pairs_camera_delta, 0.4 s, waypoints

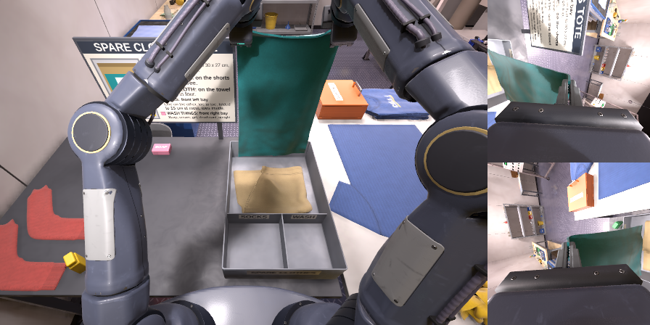R 235 -330 542, 24 -23 94, 0 97 23, 3. L -7 -330 542, -1 -24 97, 0 -97 -24, 3. Base. Head 0 49. Camera 784, 0 -66 -75

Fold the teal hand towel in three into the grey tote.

R: position x=+0 y=+7 z=+27 rotation rx=+0.6 ry=+0.1 rz=-0.1 grip=+1 | L: position x=-1 y=+7 z=+27 rotation rx=+0.1 ry=+0.0 rz=+0.0 grip=-1 | base forward=+0 left=+0 turn_left=+0.0 | head pan=+0.1 tilt=-0.1
